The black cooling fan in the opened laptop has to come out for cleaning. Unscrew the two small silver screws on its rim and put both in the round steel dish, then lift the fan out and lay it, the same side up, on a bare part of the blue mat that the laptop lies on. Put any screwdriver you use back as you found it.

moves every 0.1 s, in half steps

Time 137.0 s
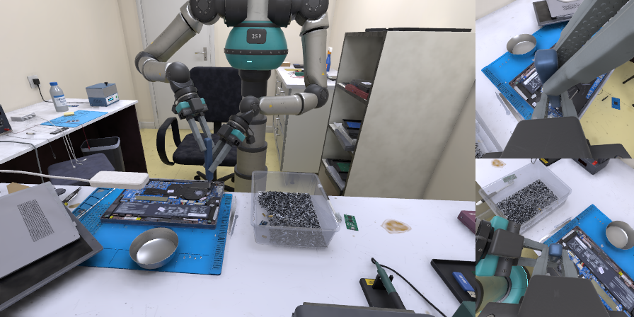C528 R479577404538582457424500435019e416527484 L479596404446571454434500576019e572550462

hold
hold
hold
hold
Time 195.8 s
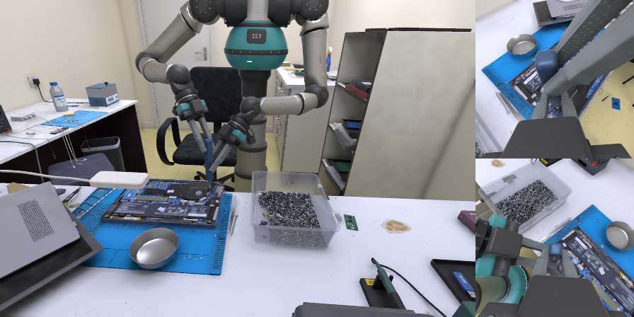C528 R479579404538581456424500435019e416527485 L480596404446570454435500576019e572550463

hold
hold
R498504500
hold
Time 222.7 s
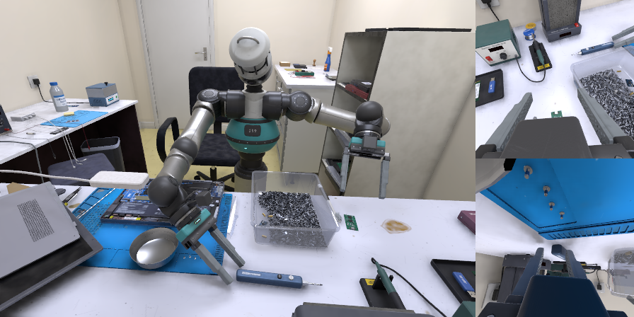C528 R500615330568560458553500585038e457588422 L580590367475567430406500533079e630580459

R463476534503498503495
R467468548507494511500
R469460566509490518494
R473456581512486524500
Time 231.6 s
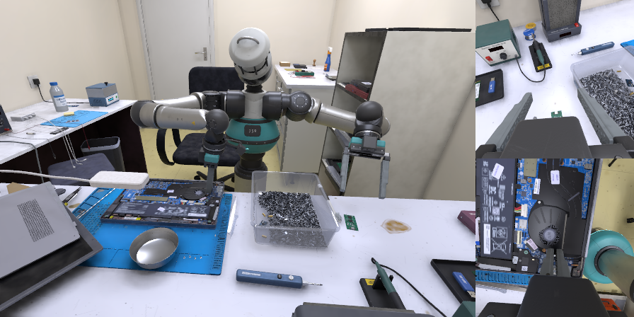C528 R478615404486599501506500600004e426560434 L580590367476567430405500533079e630580459

hold
hold
R500498500
hold
hold
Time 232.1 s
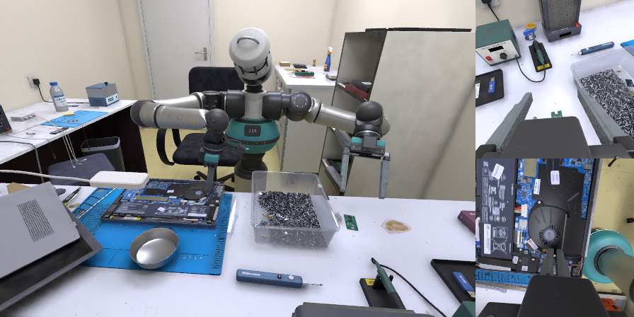C528 R478615404486599501506500600004e426560434 L580590367476567430405500533079e630580459

R500498500
hold
R500498500
R500496500
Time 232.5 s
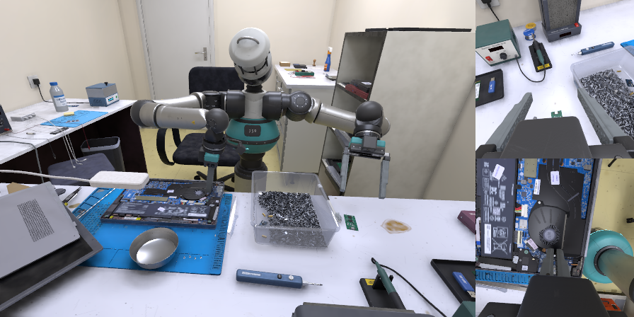C528 R478614404486599501506500600004e426559434 L580590367476567430405500533079e630580459

R500496500
R500496500
R500494500
R500494500
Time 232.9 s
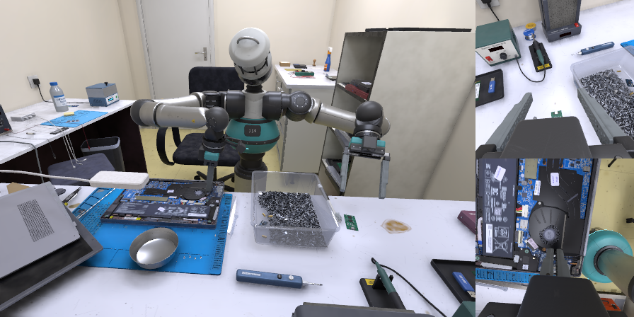C528 R478613405486599501506500600004e426559434 L580590367476567430405500533079e630580459

hold
hold
hold
R499482494e500480502
R495464487500498500500e503464503
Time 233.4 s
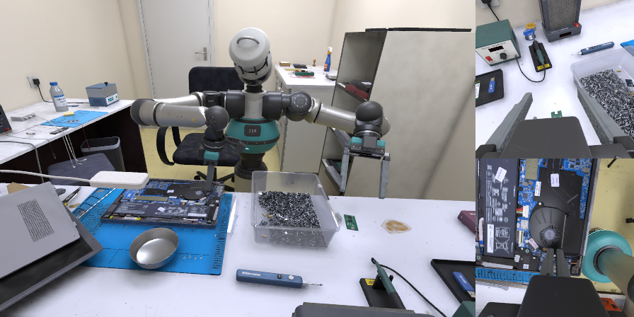C528 R478611404486599501506500600004e426557434 L580590367475567430406500533079e630580459

R488462470499490504500e506468500
R482472455498480509500e515470494
R477484444495472512500e517470494
R476490440493468512500e518480491
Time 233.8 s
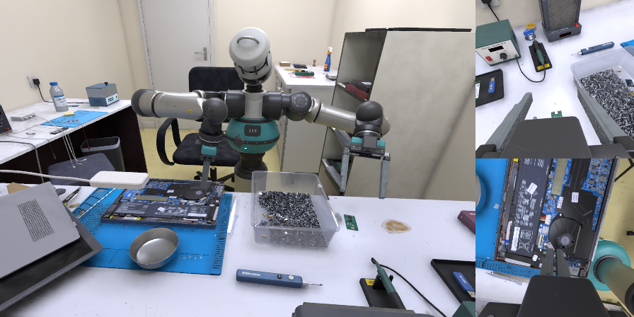C528 R475605397482598498495501600004e429550433 L580590367476567430405500533079e630580459

R476494438493466514500
R476496438493466514500
R476496438493468514500
R478496438493466514500
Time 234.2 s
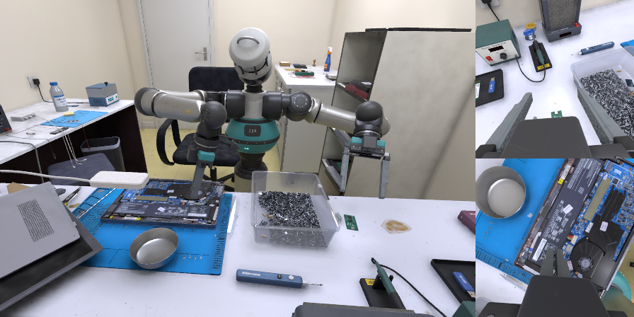C528 R469604382473595487467504594004e432549431 L580590367476567430405500533079e630580459

R480494437493466514500
R478494438493466512500
R478496438493466512500
R478496438493466514500e509496496
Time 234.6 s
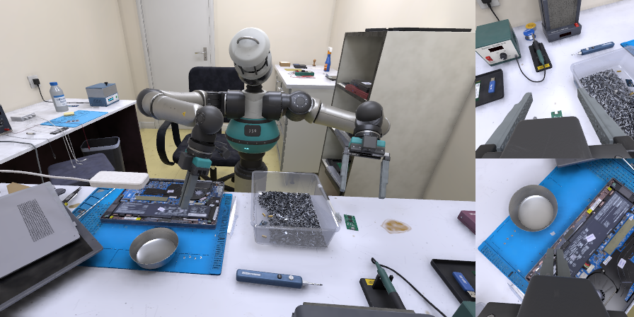C528 R465602369469592476447504585004e434550430 L580590367476567430405500533079e630580459

R478500438493468514500e509502494
R478506438491468513500e501514496
R477520444492472510500
R477530452492476508500
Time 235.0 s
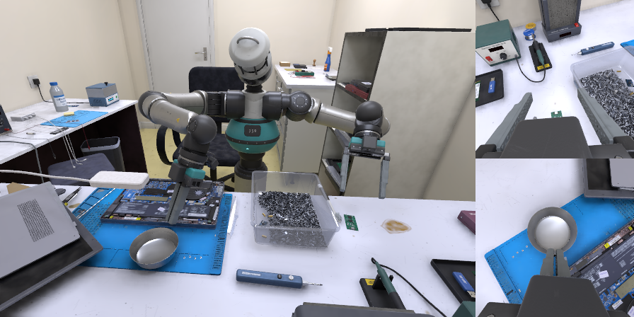C528 R459604355467587463426500568004e436552428 L580590367476567430405500533079e630580459

R479536460491480506500
R479542466493486506500
R480540472493488504500
R486532479495490503500
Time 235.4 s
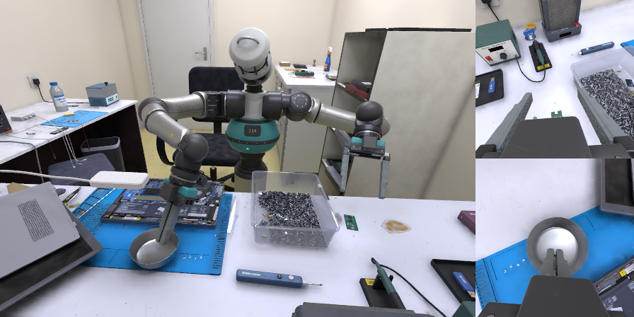C528 R454613347468583454418500558004e434557428 L580590367475567430405500533079e630580459

R493516489
R499504496
R500500500498500500500
hold
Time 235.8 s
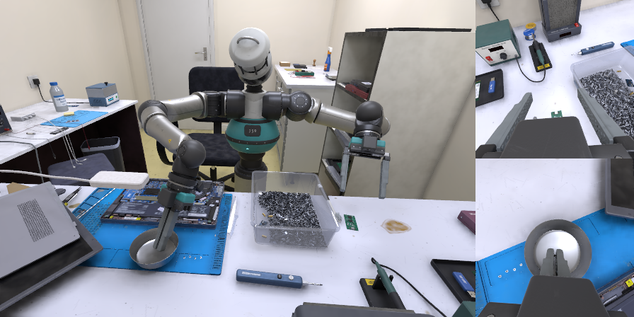C528 R453615345468582452417500556004e434559428 L580590367476567430405500533079e630580459

hold
hold
R500502500
R500504500
R500506500
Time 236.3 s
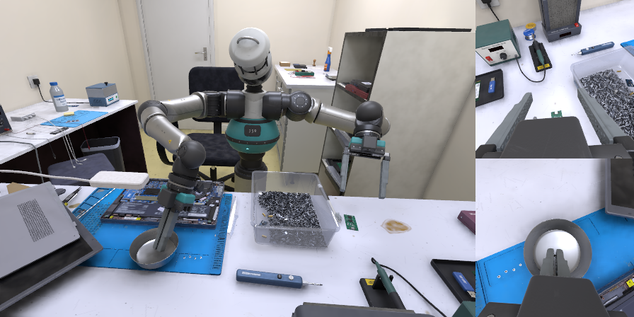C528 R453615345468582452417500556004e434559428 L580590367476567430405500533079e630580459

R500506500
R500506500
R500506500
R500500500
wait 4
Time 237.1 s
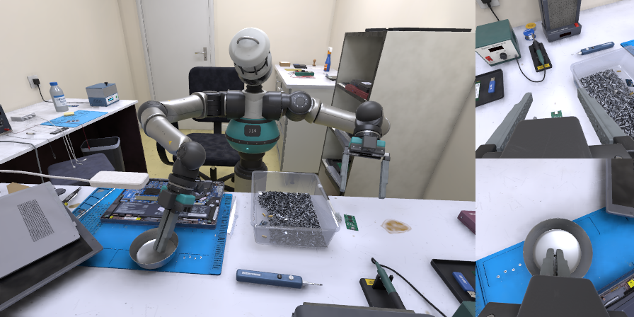C528 R453616345468582452417500556004e434559428 L580590367476567430405500533079e630580459

hold
R500500500500500500510
hold
hold
hold
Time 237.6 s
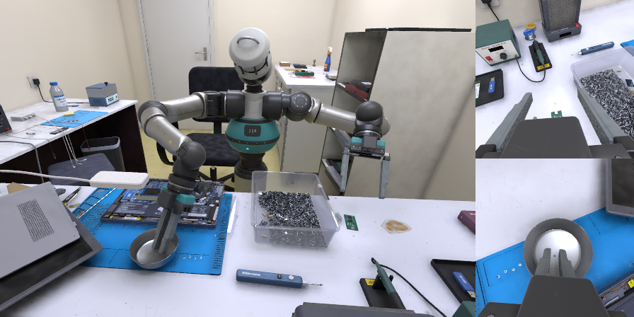C528 R453616345468582452417500556014e434559428 L580590367476567430405500533079e630580459

hold
hold
hold
hold
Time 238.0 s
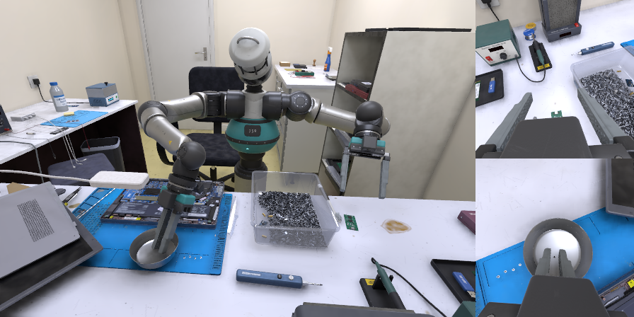C528 R453616345468582452417500556014e434559428 L580590367476567430405500533079e630580459

hold
hold
hold
hold
